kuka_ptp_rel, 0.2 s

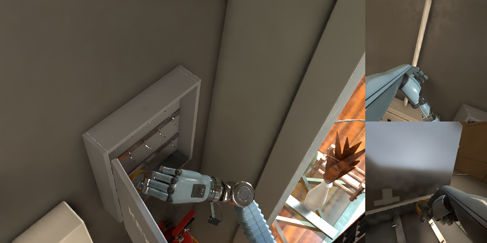R joints 3 15 21 118 101 -53 -99, 488 -182 1410, 92 21 -34, 9 71 70, 0, tips 17 76 127, 19 92 126, 7 72 70, -10 65 58, -22 63 51. L joints 101 87 -28 119 -89 90 -68, 393 144 1768, 30 -75 -59, -92 -38 1, 108, tips 16 -23 126, 25 -155 127, 7 -155 127, -11 -156 122, -28 -156 103. Torso joints 720. Camera 146 97 2243, 39 -47 -79, -73 -68 4

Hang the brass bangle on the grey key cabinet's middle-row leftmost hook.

R: PTP_REL {A1 1.70, A2 -0.75, A3 -1.17, A4 -1.50, A5 -1.60, A6 1.23, A7 -0.93}
L: PTP_REL {A1 0.05, A2 0.02, A3 0.03, A4 0.04, A5 0.04, A6 0.05, A7 0.05}
